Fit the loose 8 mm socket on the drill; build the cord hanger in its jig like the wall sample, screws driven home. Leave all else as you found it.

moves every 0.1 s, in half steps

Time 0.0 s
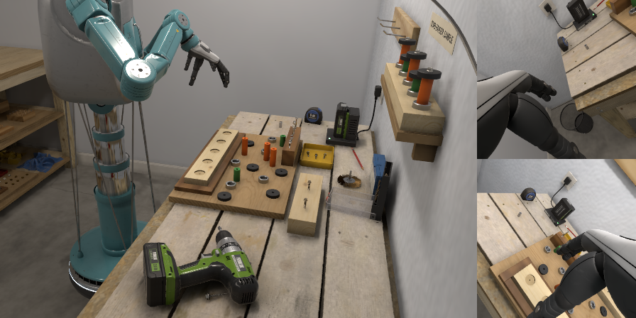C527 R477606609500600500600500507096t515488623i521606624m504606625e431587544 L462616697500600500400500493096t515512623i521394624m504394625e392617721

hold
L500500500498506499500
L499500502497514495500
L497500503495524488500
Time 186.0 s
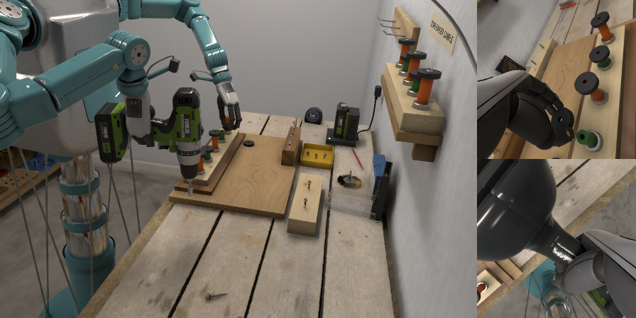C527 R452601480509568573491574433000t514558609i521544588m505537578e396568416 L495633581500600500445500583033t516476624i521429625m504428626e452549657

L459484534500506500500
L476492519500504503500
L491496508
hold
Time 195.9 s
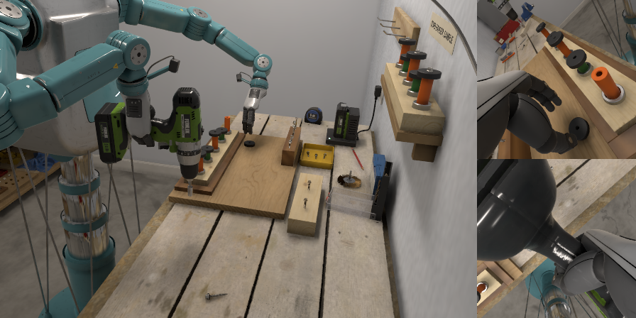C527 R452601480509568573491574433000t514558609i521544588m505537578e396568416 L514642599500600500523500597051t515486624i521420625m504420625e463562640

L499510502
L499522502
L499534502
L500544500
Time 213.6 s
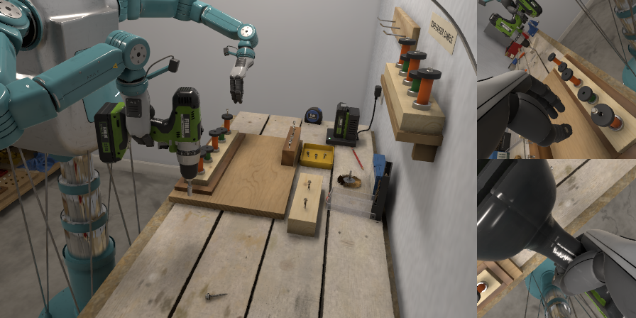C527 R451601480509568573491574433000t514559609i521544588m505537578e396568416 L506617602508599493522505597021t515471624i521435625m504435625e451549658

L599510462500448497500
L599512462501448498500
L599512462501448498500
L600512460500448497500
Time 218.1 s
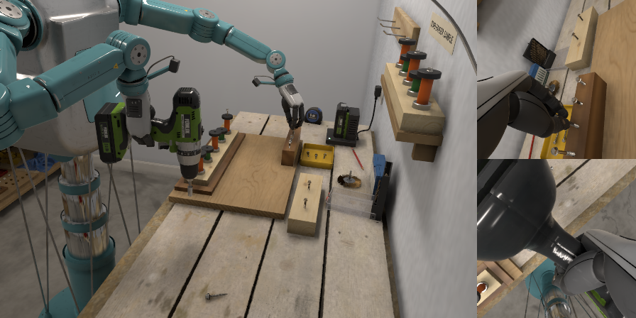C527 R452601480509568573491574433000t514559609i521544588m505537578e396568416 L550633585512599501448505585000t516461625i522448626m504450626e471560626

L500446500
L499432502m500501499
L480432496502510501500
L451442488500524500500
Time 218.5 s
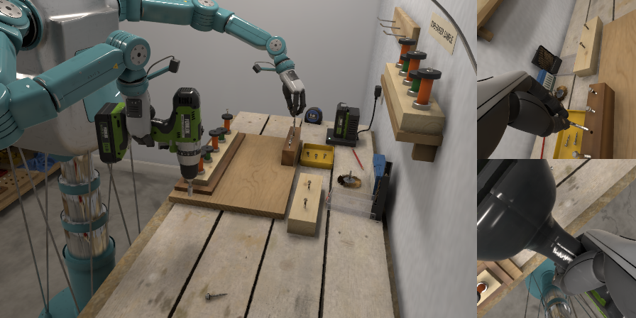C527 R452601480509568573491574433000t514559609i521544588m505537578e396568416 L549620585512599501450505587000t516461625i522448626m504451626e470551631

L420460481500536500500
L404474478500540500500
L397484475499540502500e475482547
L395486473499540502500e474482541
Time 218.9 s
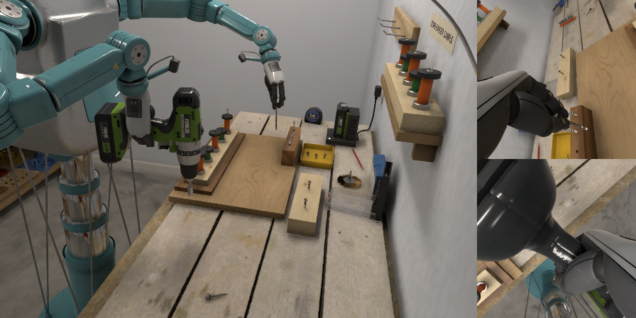C527 R451601480509568573491574433000t514559609i521544588m505537578e396568416 L531614580512599498475505597000t516461625i522448626m504451626e465546642

L395486473499540502500e478484533
L395486473500540500500e477490531
L395486473500540500500
L398486473500540503500
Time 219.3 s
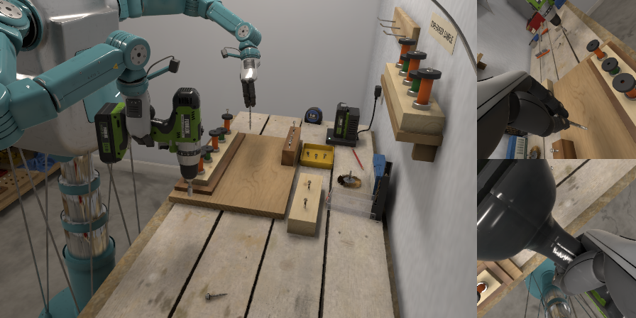C527 R452601480509568573491574433000t514559609i521544588m505537578e396568416 L509611574512599495503505600000t516461625i522448626m504451626e459543649

L405486474500538503500
L415488477499534502500
L427490481499528502500e492494509
L441492487499522502500e496490505
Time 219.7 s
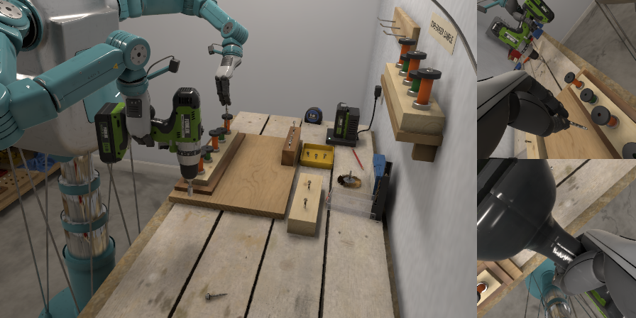C527 R452601480509568573491574433000t514559609i521544588m505537578e396568416 L493609569510599493525505597000t516461625i522448626m504451626e457542652

L455494489500516500500e497492503
L469496493500512500500
L483496496
L491500498500504503500
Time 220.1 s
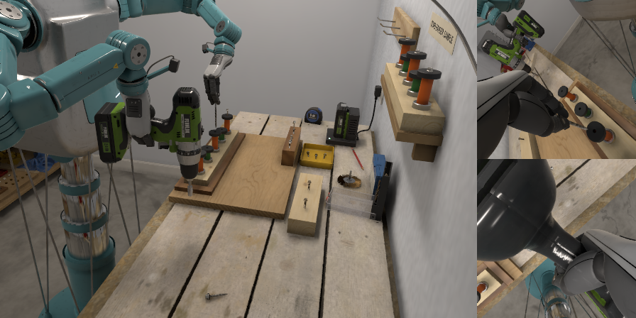C527 R452601480509568573491574433000t514559609i521544588m505537578e397569416 L484608567509599491536505593000t516461625i522448626m504451626e457541652

L497500500
L499500502500500500500
hold
hold
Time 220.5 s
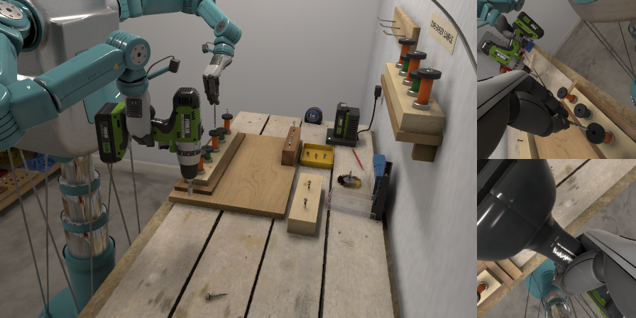C527 R452601480509568573491574433000t514559609i521544588m505537578e397569416 L484608567508599492536505593000t516461625i522448626m504451626e457542652

L502508501506500502500
L503514500510500503500
L503516500509500502500
L500512500
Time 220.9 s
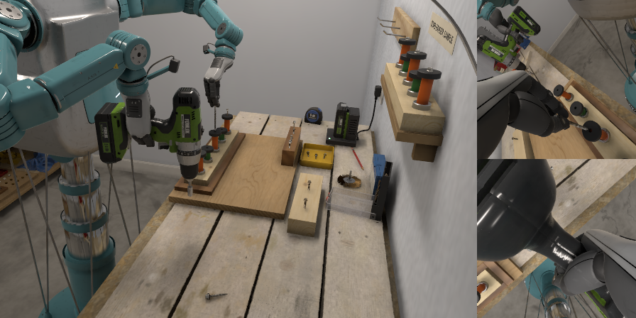C527 R452601480509568573491574433000t514559609i521544588m505537578e397569416 L484610567507600497536501593000t516461625i522448626m504451626e459541649

L497512503
L497512503
L499512502
L500512500
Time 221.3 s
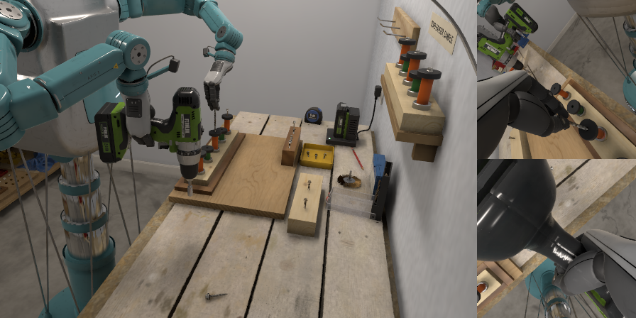C527 R452601480509568573491574433000t514559609i521544588m505537578e397569416 L484612567507600497536500593000t516461625i522448626m504451626e460542649

hold
hold
hold
L499520502
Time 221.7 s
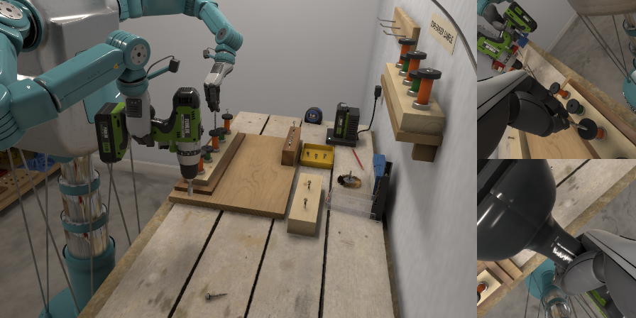C527 R452601480509568573491574433000t514559609i521544588m505537578e397569416 L484614567507600497536500593000t516461625i522448626m504451626e460543649

L499540502
L499550502
L498548499
L497548500
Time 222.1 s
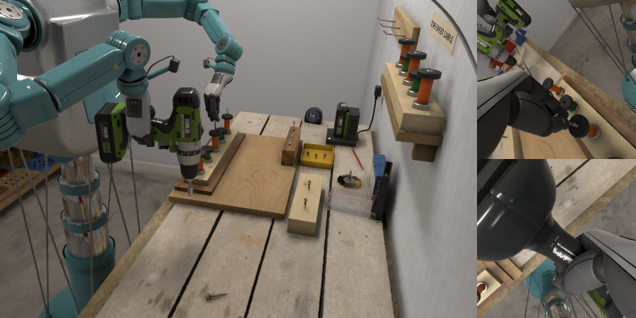C527 R452601480509568573491574433000t514559609i521544588m505537578e397569416 L484623567506600497536501593000t516461625i522448626m504451626e461547647

L499544502e506516489
L499530502e505508491
L499516502
L499506502
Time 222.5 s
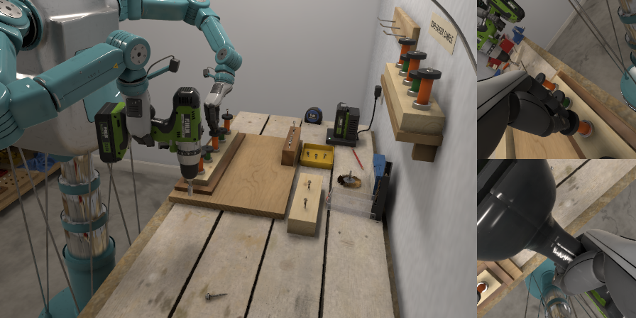C527 R452601480509568573491574433000t514559609i521544588m505537578e396568416 L484630567507600497536501593000t516460625i522448626m504451625e462550646

L499502502t500498499i499502499m500502499
Lm500502500
Rt510530473 Li500501500
Rt512529474
Rt514529474
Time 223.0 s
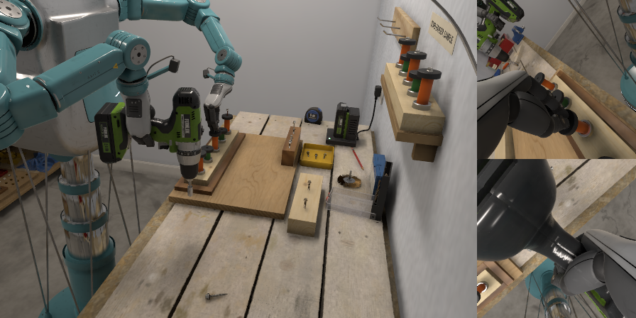C527 R452601480509568573491574433000t517558609i521544588m505537579e396568416 L484630567507600497536500593000t516460624i521449626m504452626e462550646

Rt513528474
Rt512528475 L500500500t499500500i500499500m500499500
Ri499491490 Lt499504500i500494500m500492500
Lt499509500i500488500m500487500
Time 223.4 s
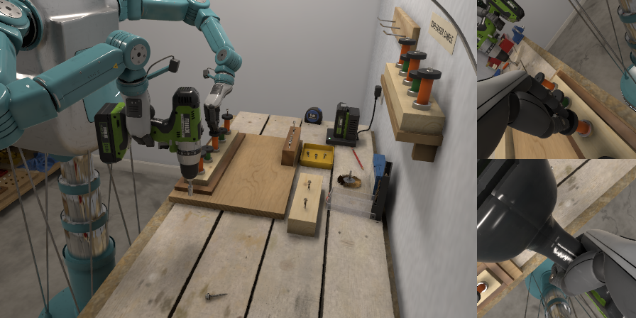C527 R452601480509568573491574433000t520557610i521544588m505537579e396568416 L484630567507600497536500593000t515461624i521448625m504450625e462550646

Lt500510500i500487500m500485500
Lt500508500
hold
hold
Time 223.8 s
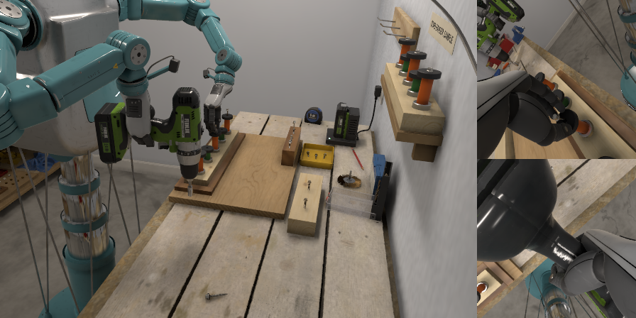C527 R452601480509568573491574433000t520557610i521545588m505537579e396568416 L484630567507600497536501593020t515471624i521435625m504436625e462550645

hold
L499492502500498500500
L499478502500494500500
L504460501500486500500
L514440501498478499500
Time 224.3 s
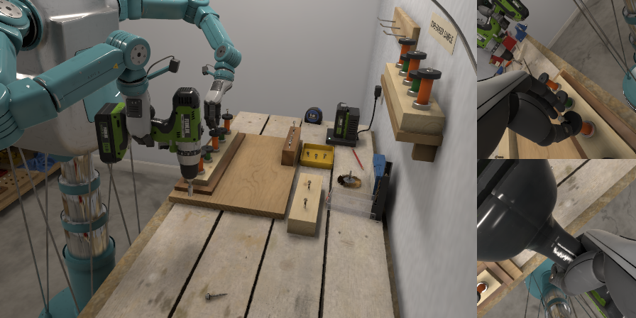C527 R452601480509568573491574433000t520557610i521545588m505537579e396568416 L485626567507600497531500595021t515471624i521435625m504436626e461548647

L540442499498472499500
L574466499498468499500e509484489
L598494498498468499500e521494471
L607510500498466499500e525508466
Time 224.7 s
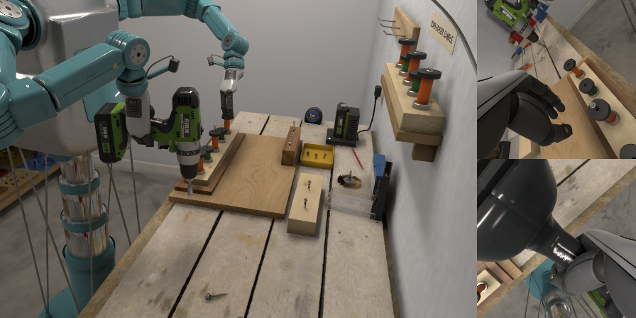C527 R451601480509568573491574433000t520557610i521545588m505537579e396568416 L499618567508600498510501599021t515471624i521435625m504436626e462544646

L605518498498464499500e527516460
L605522498498464499500e526518456
L606520497498466496500e530518447
L605522498498466496500e529522443
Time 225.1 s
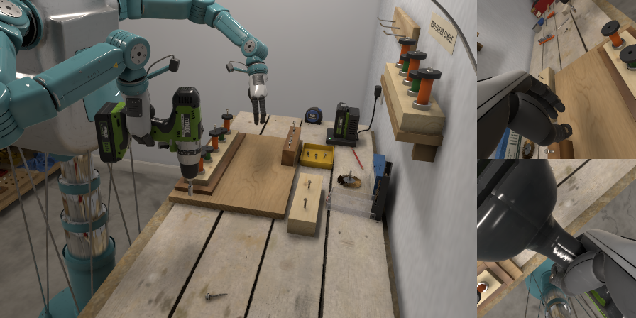C527 R452601480509568573491574433000t520557610i521545588m505537579e396568416 L521622566509600499485503599021t515471624i521435625m504436626e468548636

L599522499500466497500e524524442
L592518498500470497500e522526438
L574518499500476497500e517526444
L552510499500482497500
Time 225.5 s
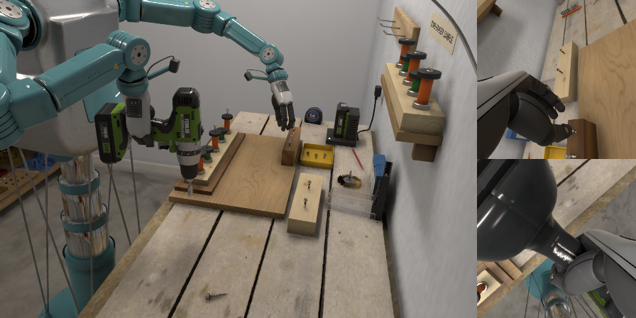C527 R452601480509568573491574433000t520557610i521545588m505537579e396568416 L540627565510600500464503593021t515471624i521435625m504436626e473553624

L530504501500490497500
L512502502
hold
hold
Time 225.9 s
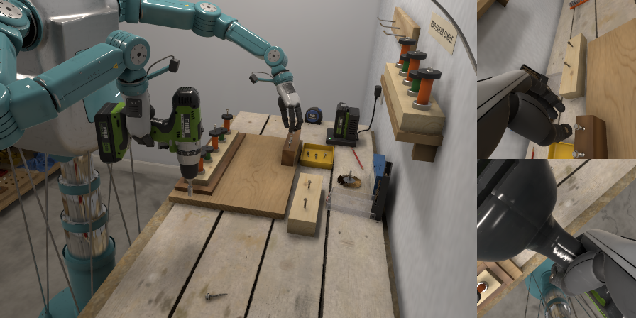C527 R452601480509568573491574433000t520557610i521545588m505537579e396568416 L544627565510599501460504591021t515471624i521435625m504436626e473555620

L499508502
L500516503
L502530501
L500540500
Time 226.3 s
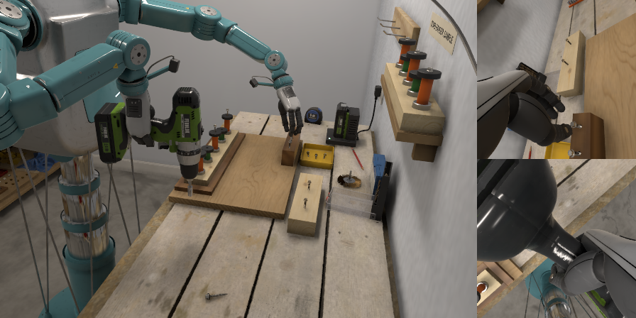C527 R452601480509568573491574433000t520557610i521545588m505537579e396568416 L545631566511599501460504591021t515471624i521435625m504436626e473558619

L500548500
L500546500
L500536500
L499522502
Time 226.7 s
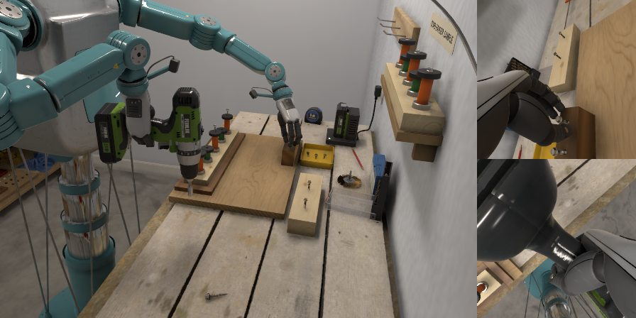C527 R452601480509568573491574433000t520557610i521545588m505537579e396568416 L545640565510599501460504591021t515471624i521435625m504436626e473565615

L499510502
hold
hold
L500498500
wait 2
Lt500495500i500505500m500506500
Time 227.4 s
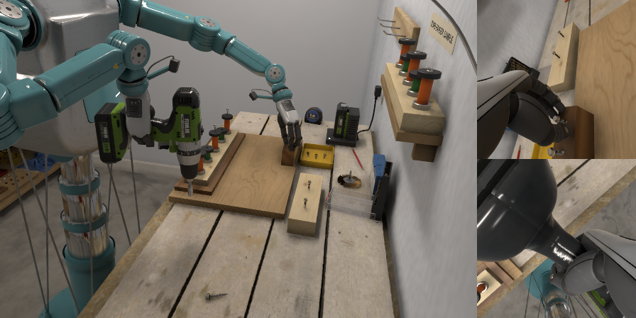C527 R452601480509568573491574433000t520557610i521545588m505537579e396568416 L545641565511599501460504592021t515471624i521435625m504436626e472566614

hold
Lt500495500i500505500m500506500
Lt500496500i500506500m500506500
Lt500496500i500505500m500506500
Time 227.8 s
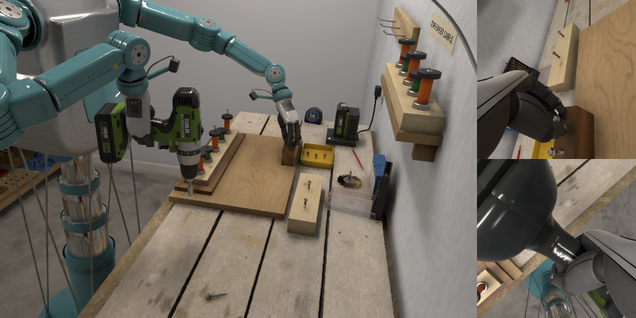C527 R452601480509568573491574433000t520557610i521545588m505537579e396568416 L545641565511599501460504592009t515466624i521441626m504443626e472566614

Lt500496500i500506500m500506500
Lt500496500i500506500m500505500
Lt500496500i500505500
L499494502t500495500
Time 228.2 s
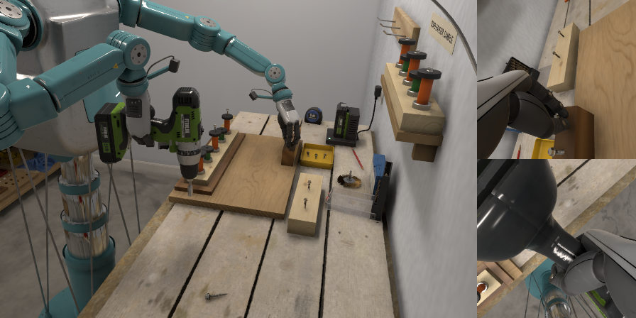C527 R452601480509568573491574433000t520557610i521545588m505537579e396568416 L545641565511599501460504591000t515461624i522448626m504449626e472566614

L499488502t500499500i499503499m500501499
L499476502m500502499
L499462502
L499446502t500499499e506456521
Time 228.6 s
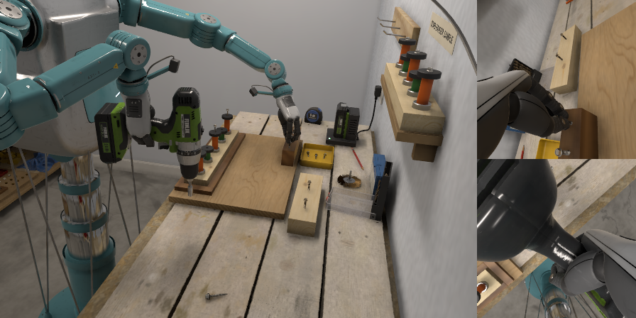C527 R452601480509568573491574433000t520557610i521545588m505537579e396568416 L545638565511599501460504591000t515461625i521450625m504450625e473562616

L499432502
L481434495499506502500
L451448488499516502500
L423464480500524500500
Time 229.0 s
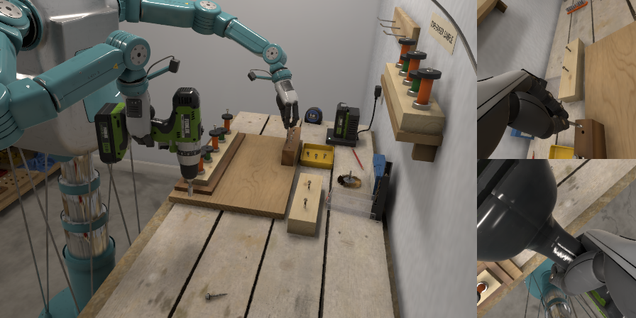C527 R452601480509568573491574433000t520557610i521545588m505537579e396568416 L542625565510599500463504593000t515461624i521450625m504451625e473552624

L405480477500528500500e485468550
L397490475500530500500e484470541
L395494473499530502500e485474534
L395494473499528502500e488478527
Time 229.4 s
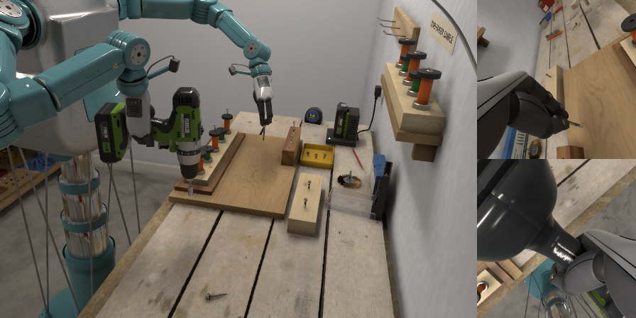C527 R452601480509567573491574433000t520557610i521545588m505537579e396568416 L520621559511599498484504599000t515461624i521450625m504451625e470546633

L394496475500528503500e491484521
L397494475500528500500
L399492474500528500500
L405494477499526502500
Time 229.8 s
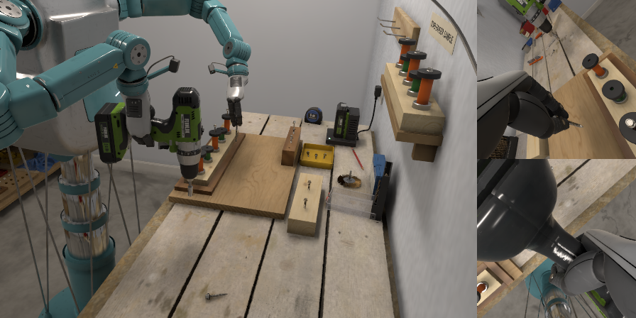C527 R452601480509568573491574433000t520557610i521545588m505537579e396568416 L499620553510599496504504600000t515461624i521450625m504451625e468542637

L415494477500524503500
L427496481502520501500e504488493
L440496484500516500500e504488493
L455496489499512502500e501492498
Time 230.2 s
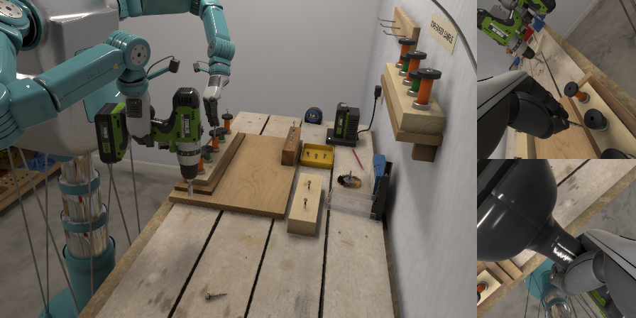C527 R452601480509568573491574433000t520557610i521545588m505537579e396568416 L484619549510599495518503598000t515461624i521450625m504451625e468540636

L469498493499508502500
L481498498500506500500
hold
hold
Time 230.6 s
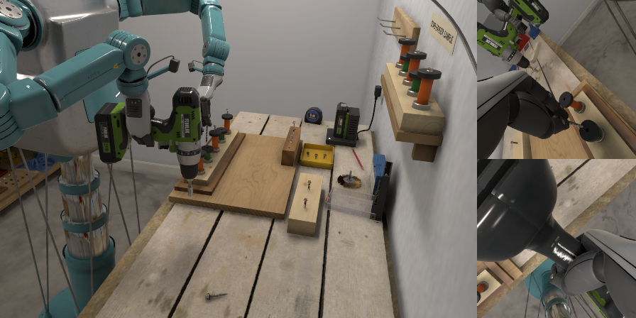C527 R452601480509568573491574433000t520557610i521545588m505537579e396568416 L479619548509599494524504597000t515461624i521450625m504451625e468539636

hold
L500510500501500498500
L500518500504500495500
L499518502
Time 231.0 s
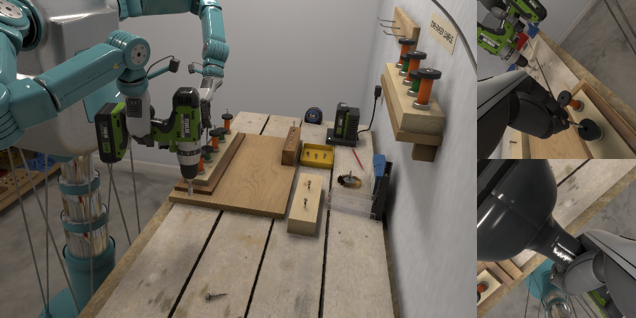C527 R452601480509568573491574433000t520557610i521545588m505537579e396568416 L479620548509599495524503597000t515461624i521450625m504451625e469540635

L500512500
L499510502
L499510502
L499514502
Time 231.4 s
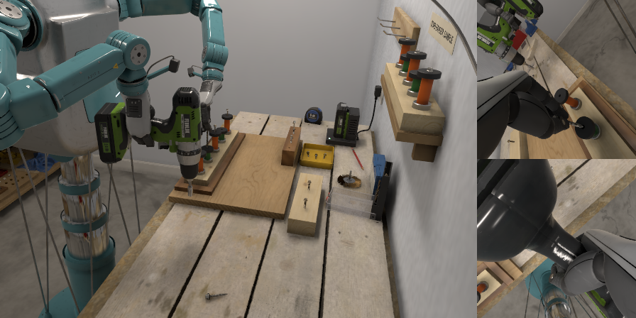C527 R452601480509568573491574433000t520557610i521545588m505537579e396568416 L479623548511599496524502597000t515461624i521450625m504451625e469541634

L499514502
L499508502
hold
hold
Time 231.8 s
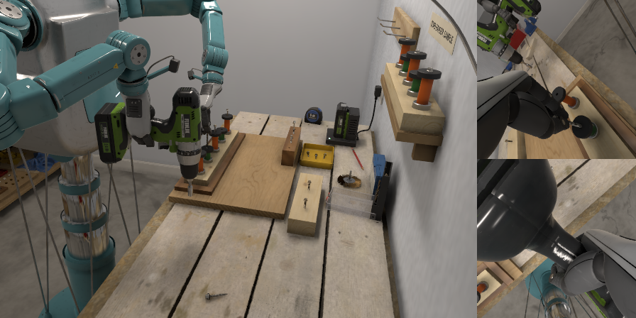C527 R452601480509568573491574433000t520557610i521545588m505537579e396568416 L479625548511599496524502597000t515461624i521450625m504451625e469542633

L499518502
L500538500
L499548502
L499544502
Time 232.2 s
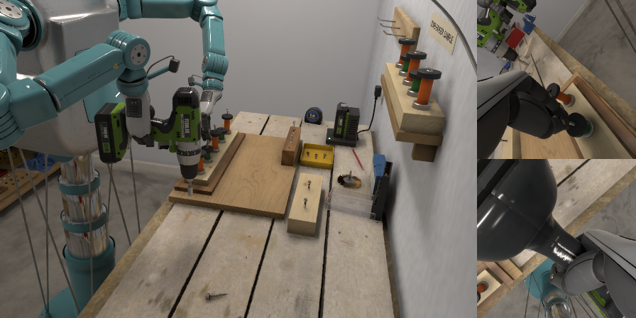C527 R452601480509568573491574433000t520557610i521545588m505537579e396568416 L479632548511599496524502597000t515461624i521450625m504451625e470546632

L499530502
L499514502e497516503
L499504502m501499500e497510503
L499502502e499504502
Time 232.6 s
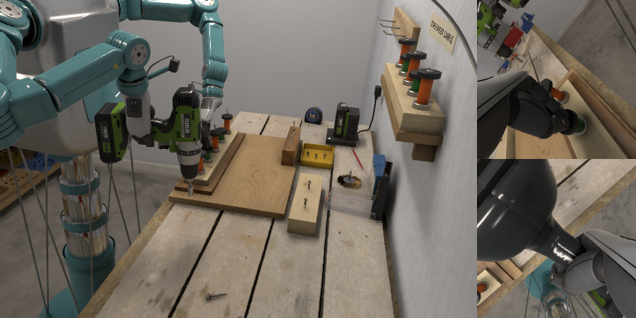C527 R452601480509568573491574433000t520557610i521545588m505537579e396568416 L479636548511599496524502597000t515460624i521450625m504450625e470549632

Le500502500
hold
Lm500501500
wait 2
Lt500501500i500499500m500498500
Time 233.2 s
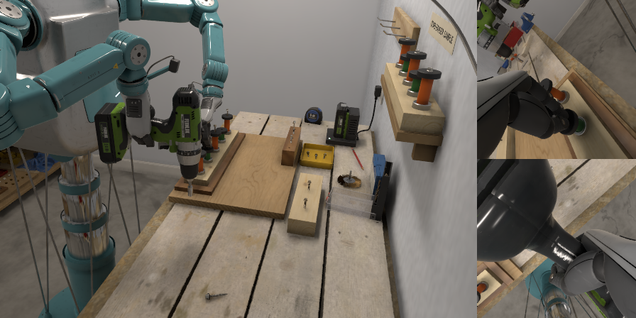C527 R452601480509568573491574433000t520557610i521545588m505537579e396568416 L479636548511599496524502597000t515460624i521450625m504450625e470550632

Lt500505500i501494500m500493500
Lt500509500i500487501m500487500
Lt500510500i500486500m500487500
Li500489500m500491500
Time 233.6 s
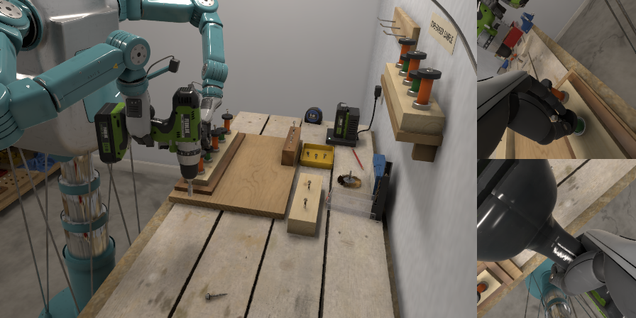C527 R451601480509568573491574433000t520557610i521545588m505537579e396568416 L479636548511599496524502597017t515469624i521438625m504438625e470550632

Li500495500
hold
hold
L500492500500498500500
L499480502500494500500
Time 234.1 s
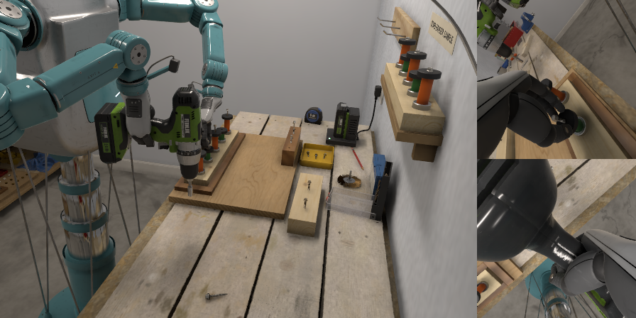C527 R452601480509568573491574433000t520557610i521545588m505537579e396568416 L479636548511599496523502597022t515472624i521435626m504435625e470549632

L505458504498488499500
L515436507498482499500
L539438516500476500500
L568458530500472500500
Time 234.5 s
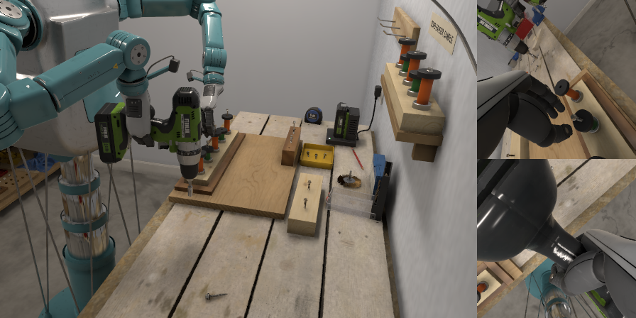C527 R452601480509568573491574433000t520557610i521545588m505537579e396568416 L481626549512599496514502599022t515472624i521435626m504435625e468542636

L590482538499470502500e489496520
L599498543499470502500e495506509
L602506543500472500500e500512500
L601510544500472500500
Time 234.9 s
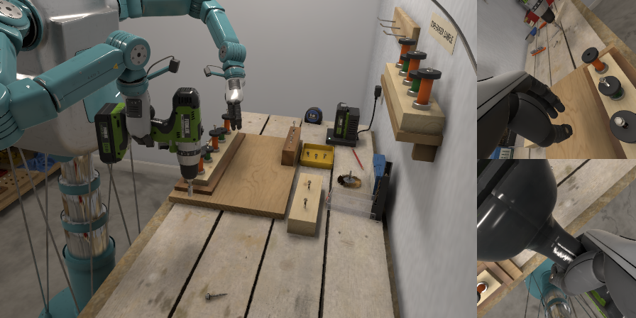C527 R452601480509568573491574433000t520557610i521545588m505537579e396568416 L500623556511599498492502600022t515472624i521435626m504435625e467543638

L601510541498470499500
L599512543498470499500
L602508543501470498500
L602508543501470498500
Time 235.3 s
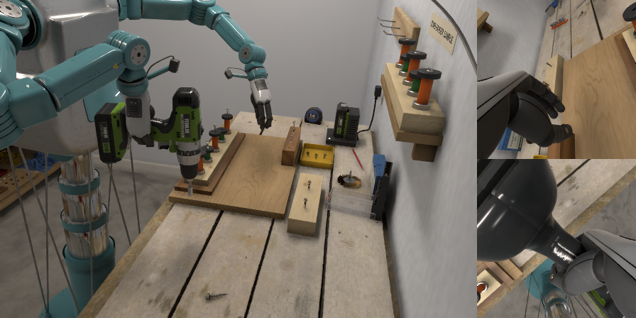C527 R452601480509568573491574433000t520557610i521545588m505537579e396568416 L525625566511599501469503595022t515472624i521435626m504435625e468548636

L596508540498472499500
L586508537498474499500e515520463
L570506532501478498500
L550502521501484498500
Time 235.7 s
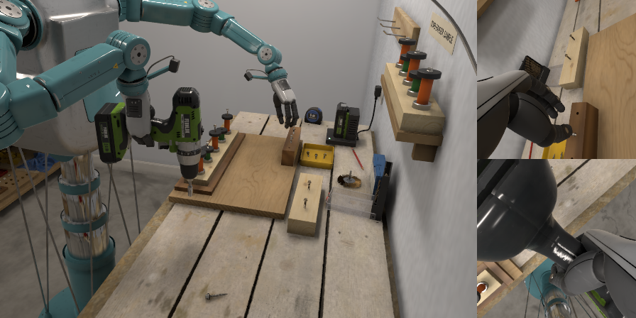C527 R452601480509568573491574433000t520557610i521545588m505537579e396568416 L543627574510599502451503587022t515472624i521435626m504435625e471553628

L528502513
L511500506501496498500
hold
hold
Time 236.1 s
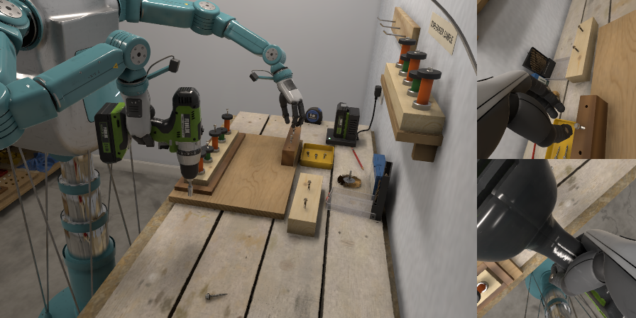C527 R452601480509568573491574433000t520557610i521545588m505537579e396568416 L547627575510599503448503585022t515472624i521435626m504435625e472554626

hold
L500508500
L502516501
L502530501
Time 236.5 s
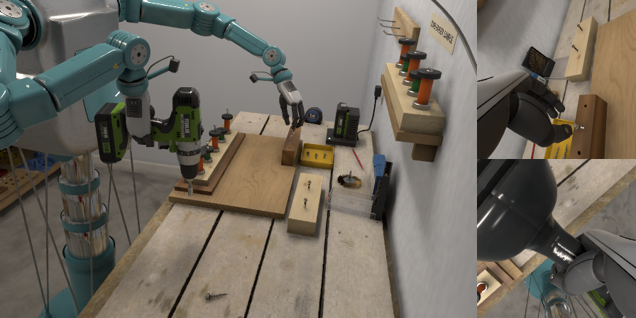C527 R452601480509568573491574433000t520557610i521545588m505537579e396568416 L547629575510599503448503585022t515472624i521435626m504435625e472556625

L502542501
L500548500
L500546500
L499534502
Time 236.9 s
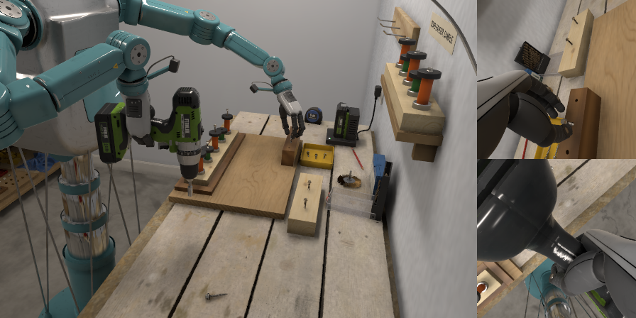C527 R452601480509568573491574433000t520557610i521545588m505537579e396568416 L547638575510599503448503585022t515472624i521435626m504435625e472563621

L499522502
L499510502
hold
hold
